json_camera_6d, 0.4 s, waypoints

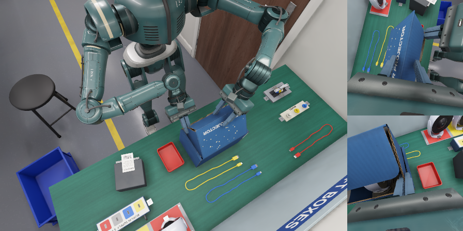R 57 57 774, 32 87 37, -89 41 -20, 3. L 179 7 717, -38 66 65, -50 -74 45, 48. Base. Camera 897, 2 -44 -90
{"right": {"position": [0.057, 0.057, 0.774], "rotation": [0.322, 0.263, -0.910, -0.892, 0.407, -0.198], "gripper": 0.003}, "left": {"position": [0.179, 0.007, 0.717], "rotation": [-0.777, 0.153, -0.611, -0.503, -0.735, 0.454], "gripper": 0.048}, "base": [0.000, 0.000, 0.000]}

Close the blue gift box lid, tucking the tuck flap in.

{"right": {"position": [0.058, 0.058, 0.773], "rotation": [0.316, 0.265, -0.911, -0.896, 0.400, -0.195], "gripper": 0.020}, "left": {"position": [0.179, 0.008, 0.718], "rotation": [-0.777, 0.153, -0.611, -0.503, -0.735, 0.455], "gripper": 0.046}, "base": [0.000, 0.000, 0.000]}
